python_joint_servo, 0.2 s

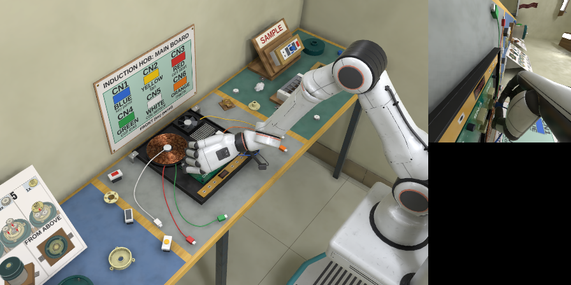R joints -5 36 119 -32 -58 -31, 716 185 46, 86 4 -51, 0 100 7, 1, tips 24 51 154, 26 83 156, 9 64 89, -14 61 80, -31 59 73. Torso joints 470. Base. Camera 10 858 1153, 45 -52 -73, -75 -66 0
arm.servo_j([-0.088, 0.620, 2.080, -0.567, -1.019, -0.549])
arm.gripper.move(0.001)
arm.move_thumb(0.024, 0.051, 0.154)
arm.move_index(0.026, 0.083, 0.156)
arm.move_middle(0.009, 0.064, 0.089)
arm.move_ring(-0.014, 0.061, 0.080)
arm.move_little(-0.031, 0.059, 0.073)
torso.move(0.470)
base.move(0.000, 0.000, 0.000)

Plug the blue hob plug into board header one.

arm.servo_j([-0.088, 0.626, 2.079, -0.563, -1.023, -0.550])
arm.move_thumb(0.027, 0.062, 0.149)
arm.move_index(0.028, 0.070, 0.150)
arm.move_ring(-0.015, 0.061, 0.079)
arm.move_little(-0.030, 0.059, 0.073)
base.move(0.000, 0.000, -0.001)
